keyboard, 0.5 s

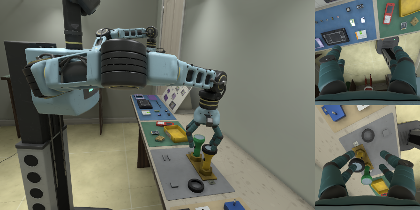R 179 309 558, 1 100 1, -99 0 16, 55, tips 19 -36 131, 19 36 131, -19 37 132, -19 -36 131. L -39 144 1167, 0 100 0, 2 0 -100, 112, tips 19 66 131, 19 -66 131, -19 -66 131, -19 66 131. Base. Camera 467, 2 31 95, 100 -7 0

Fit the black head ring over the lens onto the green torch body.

R> a4 f89 s23 q1
